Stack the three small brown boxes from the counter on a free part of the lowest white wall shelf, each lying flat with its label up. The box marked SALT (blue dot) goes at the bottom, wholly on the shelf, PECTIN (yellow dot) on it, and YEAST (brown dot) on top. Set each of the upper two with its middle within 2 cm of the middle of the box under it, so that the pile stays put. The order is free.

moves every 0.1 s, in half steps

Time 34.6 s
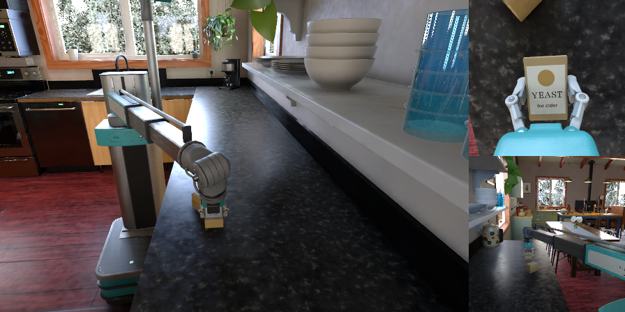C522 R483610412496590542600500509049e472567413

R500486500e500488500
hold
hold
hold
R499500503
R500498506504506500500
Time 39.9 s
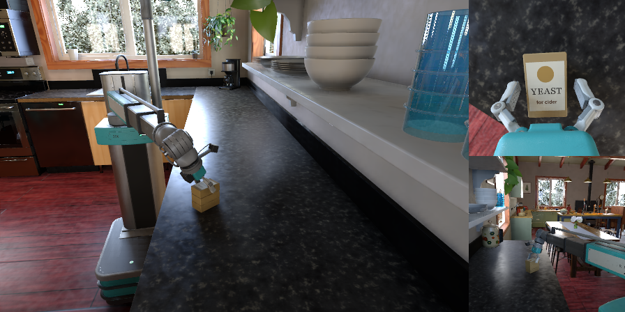C522 R474608447535588533569500427070e444565453

R483474483520500479500
R482468481523500478500
R482464481523500476500
R482460481523500476500
R482458481523500476500
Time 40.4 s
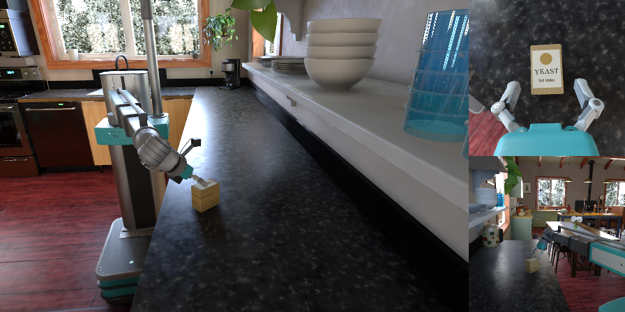C522 R469599442552570549569500427070e433565441

R483460483522500479500
R483464485519500482500
R487468488515500483500
R490474491512498487500
hold
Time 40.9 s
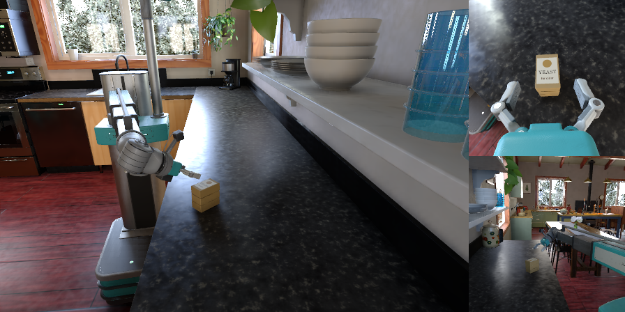C522 R465590438562551559569500428070e425565433

hold
hold
hold
hold
R500504500
R500516500e500518500
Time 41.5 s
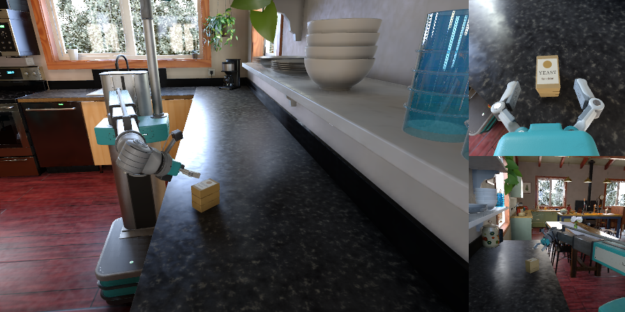C522 R465590438562551560569500428070e425565433

R500532500e500532500
R500544500e501540502
R500554500e501544502
R500556500e501544504
R500552500e501542502
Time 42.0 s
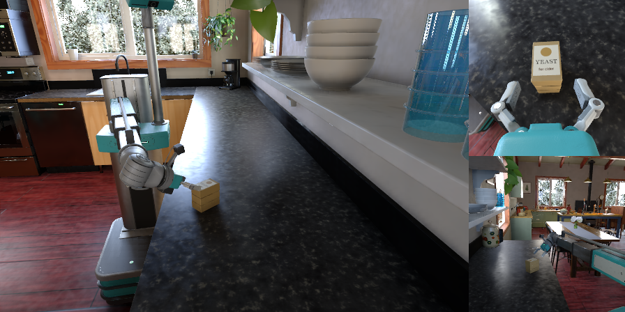C522 R465602438562552559569500428070e425576433

R500550500e501542502
R500550500e501542502
R500550500e498542501
R500550500e498544501
R500550500e498542501
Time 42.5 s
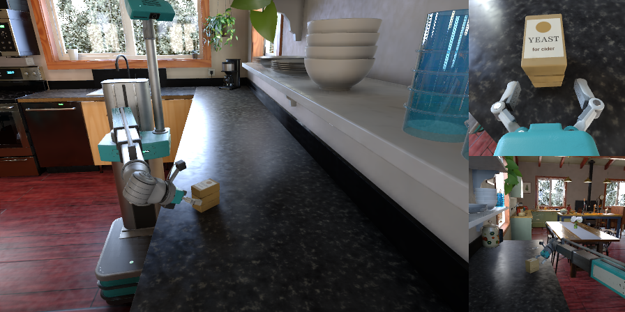C522 R465613438562552559569500428070e425589433

R498546501e498544501
R498538501e497542499
R500524500e497530499
hold
hold
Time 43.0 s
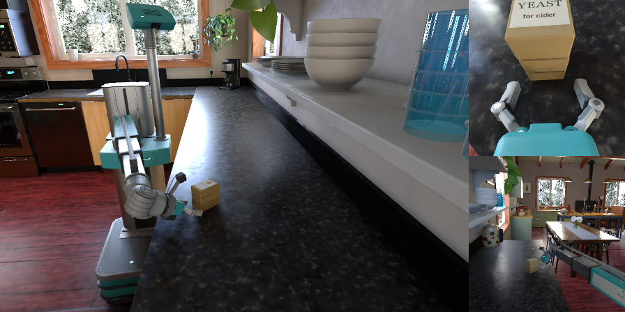C522 R465623438562551560569500428070e425598432

hold
hold
R511498511
R521498522
R526500528
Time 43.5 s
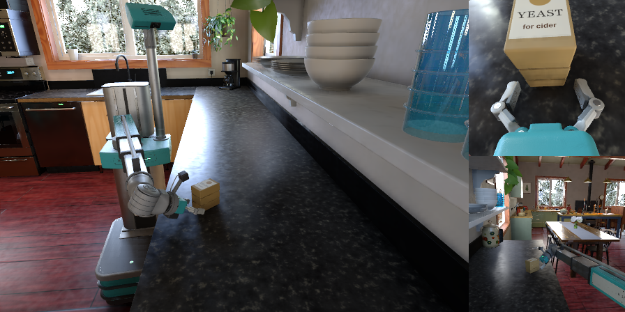C522 R466622440562550560569500428070e427598435

R526500526500502500500
R523498521
R517498517
hold
hold
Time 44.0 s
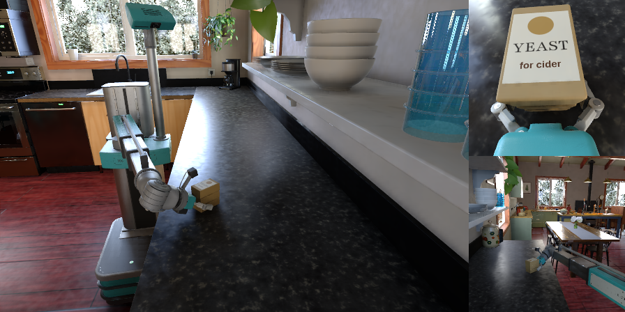C522 R472622446563550559569500427070e431598440

R500500500500500500478
hold
hold
hold
hold
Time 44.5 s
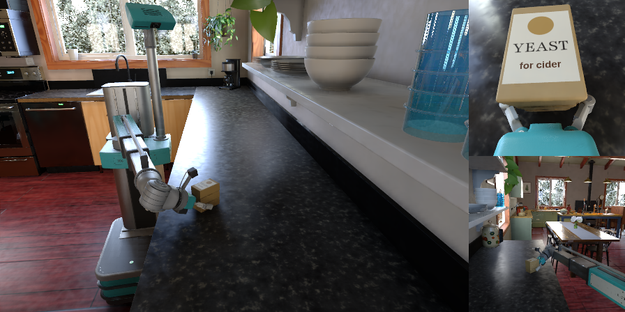C522 R472622446563550559569500427054e431598440

hold
R500498500500500500496
hold
hold
R500494500
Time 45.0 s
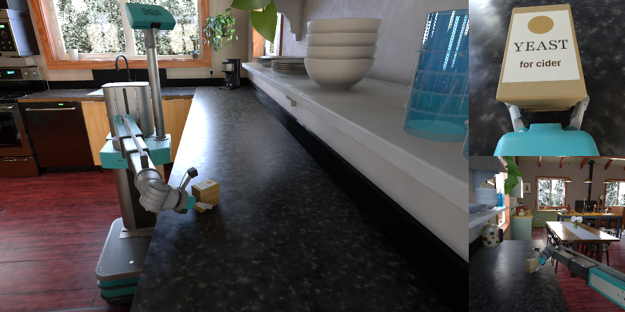C522 R472622446563550559569500427050e431598440

R500482500e500482500
R500468500e500468500
R500462500e500464500
R500468500e500470500
hold
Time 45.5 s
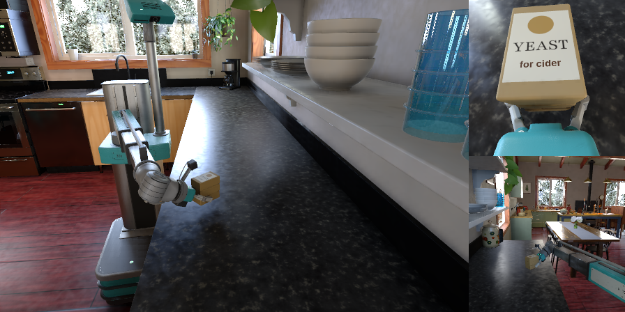C522 R473615446563551559569500427050e431590440

hold
hold
R498496501
R498492501
R500486500e500488500
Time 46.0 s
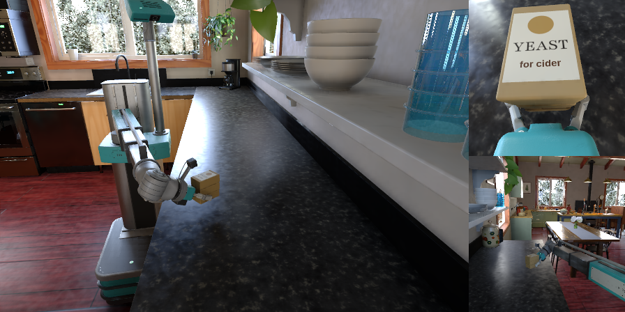C522 R472614446563550559569500427050e431589440

R500478500e500480500
R500470500e500472500
R498466501e500466500
R500460500e500462500
R500452500e500458500
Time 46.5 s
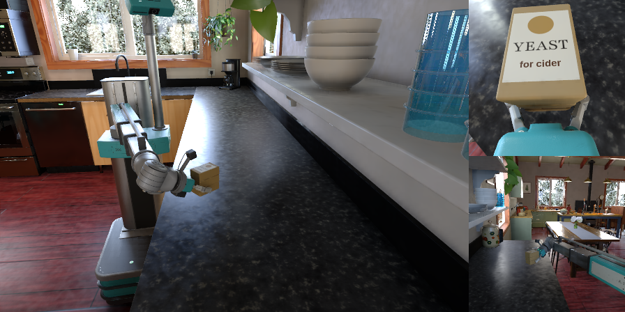C522 R472606446563550559569500427050e431581440

R501446502e499456498
R498442501e497456497
R498444501e497456499
R500448500e499458498
R500450500e500456500
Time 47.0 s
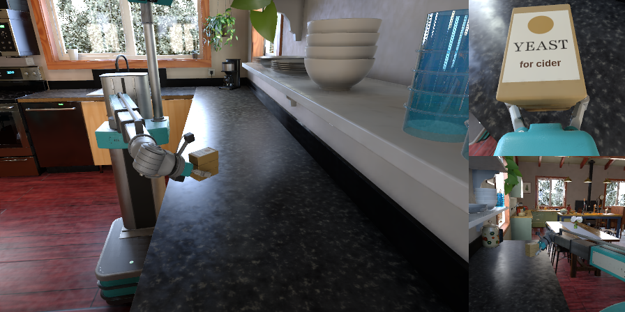C522 R472593446564549560569500427050e431569439

R500448500e500456500
R500448500e500458500
R500450500e500458500
R500450500e500458500
R500450500e500458500
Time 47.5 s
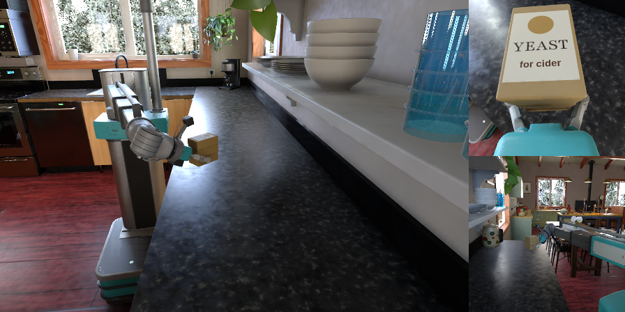C522 R473580446563549560569500427050e431556439

R498448501e500458500
R498448501e498456501
R500448500e500458500
R500446500e500456500
R501446502e500458500
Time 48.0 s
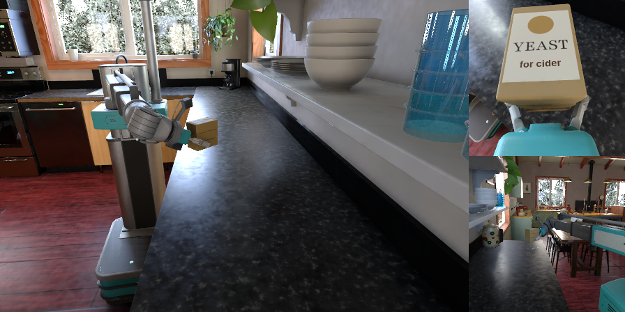C522 R473567445564549560569500427050e431544439

R498450501e500458500
R500450500e500458500
R500450500e500458500
R500450500e500458500
R500450500e500458500
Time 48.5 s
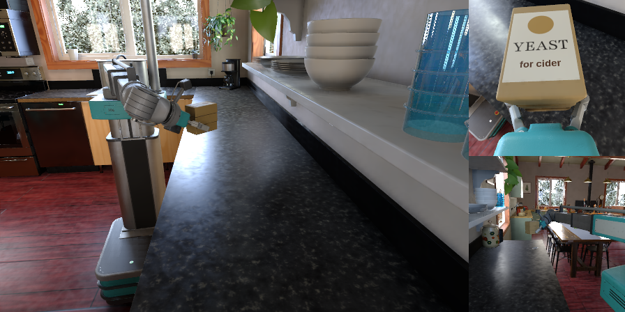C522 R473556446563549560569500427050e431531439

R500446500e499458498
R498448501e500458500
R498448501e498458501
R501448502e500458500
R500448500e500458500
